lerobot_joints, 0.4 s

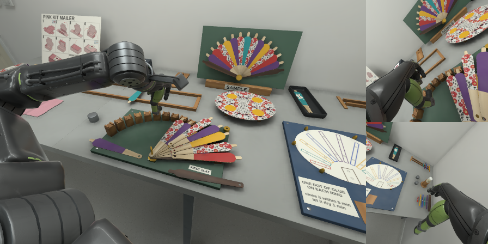R joints 143 63 -97 85 97 -98 22, 441 -386 1162, 0 0 -100, 100 0 0, 96, tips 15 -12 123, 21 106 124, 4 106 125, -13 107 122, -28 104 102. L joints 135 81 -113 133 66 -87 65, 409 354 958, 12 12 -99, -94 -30 -15, 22, tips 17 -21 107, 17 -73 107, 6 -44 74, -10 -40 66, -22 -39 60. Torso joints 273. Base. Head 35 40. Camera 91 49 1252, 63 44 -64, 58 -82 0
{"right_j1.pos": 142.9, "right_j2.pos": 62.8, "right_j3.pos": -97.2, "right_j4.pos": 85.2, "right_j5.pos": 96.7, "right_j6.pos": -97.7, "right_j7.pos": 22.3, "right_grip.pos": 100, "right_thumb_x.pos": 14.9, "right_thumb_y.pos": -12.0, "right_thumb_z.pos": 123.1, "right_index_x.pos": 21.1, "right_index_y.pos": 105.6, "right_index_z.pos": 124.2, "right_middle_x.pos": 3.9, "right_middle_y.pos": 106.3, "right_middle_z.pos": 125.3, "right_ring_x.pos": -12.5, "right_ring_y.pos": 106.7, "right_ring_z.pos": 121.6, "right_little_x.pos": -28.1, "right_little_y.pos": 104.4, "right_little_z.pos": 102.2, "left_j1.pos": 134.9, "left_j2.pos": 81.2, "left_j3.pos": -112.9, "left_j4.pos": 133.2, "left_j5.pos": 65.8, "left_j6.pos": -87.4, "left_j7.pos": 65.3, "left_grip.pos": 23, "left_thumb_x.pos": 16.6, "left_thumb_y.pos": -21.1, "left_thumb_z.pos": 106.6, "left_index_x.pos": 16.7, "left_index_y.pos": -72.5, "left_index_z.pos": 107.5, "left_middle_x.pos": 6.2, "left_middle_y.pos": -44.0, "left_middle_z.pos": 74.4, "left_ring_x.pos": -10.0, "left_ring_y.pos": -40.3, "left_ring_z.pos": 65.8, "left_little_x.pos": -21.5, "left_little_y.pos": -39.0, "left_little_z.pos": 59.5, "t1.pos": 273.4, "forward.pos": 0.0, "left.pos": 0.0, "turn_left.pos": 0.0, "pan.pos": 35.3, "tilt.pos": 39.7}

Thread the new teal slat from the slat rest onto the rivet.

{"right_j1.pos": 142.9, "right_j2.pos": 62.8, "right_j3.pos": -97.2, "right_j4.pos": 85.2, "right_j5.pos": 96.8, "right_j6.pos": -97.7, "right_j7.pos": 22.4, "right_grip.pos": 100, "right_thumb_x.pos": 14.9, "right_thumb_y.pos": -12.0, "right_thumb_z.pos": 123.1, "right_index_x.pos": 21.1, "right_index_y.pos": 105.6, "right_index_z.pos": 124.3, "right_middle_x.pos": 3.9, "right_middle_y.pos": 106.3, "right_middle_z.pos": 125.3, "right_ring_x.pos": -12.6, "right_ring_y.pos": 106.7, "right_ring_z.pos": 121.6, "right_little_x.pos": -28.2, "right_little_y.pos": 104.3, "right_little_z.pos": 102.2, "left_j1.pos": 134.3, "left_j2.pos": 80.8, "left_j3.pos": -112.9, "left_j4.pos": 131.8, "left_j5.pos": 64.7, "left_j6.pos": -88.6, "left_j7.pos": 67.4, "left_grip.pos": 22, "left_thumb_x.pos": 16.6, "left_thumb_y.pos": -22.1, "left_thumb_z.pos": 106.6, "left_index_x.pos": 16.7, "left_index_y.pos": -71.5, "left_index_z.pos": 107.5, "left_middle_x.pos": 6.2, "left_middle_y.pos": -44.0, "left_middle_z.pos": 73.7, "left_ring_x.pos": -10.1, "left_ring_y.pos": -40.3, "left_ring_z.pos": 66.0, "left_little_x.pos": -20.9, "left_little_y.pos": -39.1, "left_little_z.pos": 58.6, "t1.pos": 273.4, "forward.pos": 0.0, "left.pos": 0.0, "turn_left.pos": 0.0, "pan.pos": 35.3, "tilt.pos": 39.7}
